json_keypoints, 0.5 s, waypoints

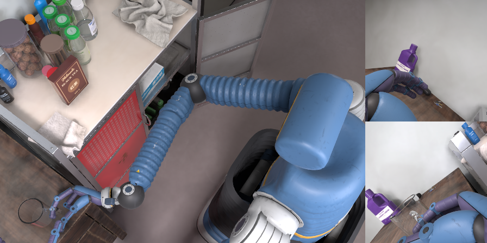R 573 536 927, 21 98 -6, 98 -21 0, 43, tips 41 -5 141, 23 52 143, 6 53 142, -9 29 61. L 508 586 1169, 78 -52 -34, -57 -82 -3, 116, tips 15 27 139, 23 -111 142, 6 -111 142, -11 -111 137. Camera 150 465 2085, 24 -33 -91, -81 -59 0
{"right": {"points": [548.5, 418.9, 934.0, 542.7, 542.5, 927.0, 604.0, 529.6, 927.3], "thumb": [41.2, -5.3, 140.5], "index": [23.3, 52.1, 142.5], "middle": [6.0, 52.6, 142.4], "ring": [-8.7, 28.8, 61.3]}, "left": {"points": [414.7, 649.4, 1209.7, 469.8, 530.4, 1166.8, 547.0, 642.5, 1171.2], "thumb": [15.1, 26.8, 138.8], "index": [23.1, -110.9, 142.2], "middle": [6.0, -110.8, 142.1], "ring": [-10.6, -111.5, 137.5]}}

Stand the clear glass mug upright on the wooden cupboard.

{"right": {"points": [569.2, 380.3, 935.8, 563.1, 504.0, 928.7, 625.0, 491.0, 929.0], "thumb": [41.2, -5.8, 140.4], "middle": [5.6, 53.2, 142.1], "ring": [-9.1, 28.8, 61.3]}, "left": {"points": [414.8, 649.5, 1209.6, 469.9, 530.5, 1166.6, 547.2, 642.6, 1171.2]}}
